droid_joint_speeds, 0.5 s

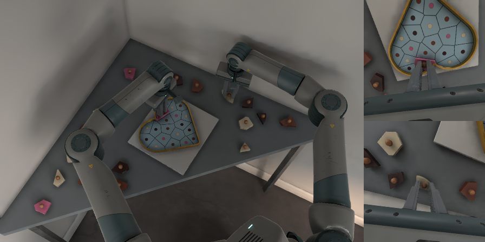R joints 93 22 -97 68 -85 86 -105, 743 -158 29, -1 0 -100, 49 87 0, 24. L joints 90 23 -87 79 89 -92 100, 700 121 47, 0 0 -100, -70 72 0, 13. Torso joints 601. Base. Camera 7 197 1374, 43 -10 -90, -17 -98 2

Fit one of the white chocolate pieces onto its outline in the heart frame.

[0.00, 0.00, 0.00, 0.00, 0.00, 0.00, 0.00, 0.93, -0.01, -0.01, -0.01, -0.02, -0.02, -0.01, -0.01, 0.80, 0.000, 0.000, 0.000, 0.000]
